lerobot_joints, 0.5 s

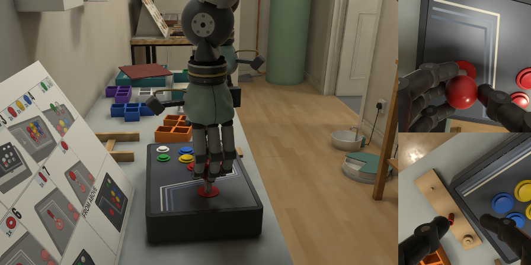R joints 120 -1 -111 93 -67 29 91, 482 64 127, 0 0 -100, -5 100 0, 30, tips 0 -25 145, 23 103 129, 0 23 147, -23 103 129. L joints -38 134 39 131 -61 18 -64, 415 263 106, 0 0 -100, 66 -75 1, 29, tips 0 21 144, 23 -15 145, 0 -26 148, -23 -16 145. Torso joints 654. Base. Camera 169 780 404, 42 -82 -38, -89 -45 -1
{"right_j1.pos": 119.9, "right_j2.pos": -0.7, "right_j3.pos": -111.5, "right_j4.pos": 92.8, "right_j5.pos": -66.8, "right_j6.pos": 28.9, "right_j7.pos": 91.0, "right_grip.pos": 24, "right_thumb_x.pos": 0.0, "right_thumb_y.pos": -24.9, "right_thumb_z.pos": 144.8, "right_index_x.pos": 23.0, "right_index_y.pos": 103.0, "right_index_z.pos": 128.7, "right_middle_x.pos": 0.0, "right_middle_y.pos": 22.8, "right_middle_z.pos": 146.9, "right_ring_x.pos": -23.0, "right_ring_y.pos": 103.0, "right_ring_z.pos": 128.7, "left_j1.pos": -38.5, "left_j2.pos": 134.1, "left_j3.pos": 38.6, "left_j4.pos": 131.2, "left_j5.pos": -60.6, "left_j6.pos": 18.3, "left_j7.pos": -64.4, "left_grip.pos": 23, "left_thumb_x.pos": 0.0, "left_thumb_y.pos": 20.8, "left_thumb_z.pos": 143.9, "left_index_x.pos": 23.0, "left_index_y.pos": -14.7, "left_index_z.pos": 145.5, "left_middle_x.pos": 0.0, "left_middle_y.pos": -26.0, "left_middle_z.pos": 147.7, "left_ring_x.pos": -23.0, "left_ring_y.pos": -15.6, "left_ring_z.pos": 144.9, "t1.pos": 654.2, "forward.pos": 0.0, "left.pos": 0.0, "turn_left.pos": 0.0}

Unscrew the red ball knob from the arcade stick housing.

{"right_j1.pos": 120.0, "right_j2.pos": -0.6, "right_j3.pos": -111.5, "right_j4.pos": 92.8, "right_j5.pos": -66.9, "right_j6.pos": 29.0, "right_j7.pos": 90.9, "right_grip.pos": 24, "right_thumb_x.pos": 0.0, "right_thumb_y.pos": -25.1, "right_thumb_z.pos": 145.2, "right_index_x.pos": 23.0, "right_index_y.pos": 102.7, "right_index_z.pos": 128.6, "right_middle_x.pos": 0.0, "right_middle_y.pos": 23.1, "right_middle_z.pos": 147.2, "right_ring_x.pos": -23.0, "right_ring_y.pos": 102.7, "right_ring_z.pos": 128.6, "left_j1.pos": -40.6, "left_j2.pos": 132.0, "left_j3.pos": 41.9, "left_j4.pos": 131.1, "left_j5.pos": -63.8, "left_j6.pos": 17.6, "left_j7.pos": -1.6, "left_grip.pos": 11, "left_thumb_x.pos": 0.0, "left_thumb_y.pos": 12.4, "left_thumb_z.pos": 141.3, "left_index_x.pos": 23.0, "left_index_y.pos": -14.4, "left_index_z.pos": 145.5, "left_middle_x.pos": 0.0, "left_middle_y.pos": -12.7, "left_middle_z.pos": 144.6, "left_ring_x.pos": -23.0, "left_ring_y.pos": -15.0, "left_ring_z.pos": 144.7, "t1.pos": 653.5, "forward.pos": -0.2, "left.pos": -0.1, "turn_left.pos": 0.0}
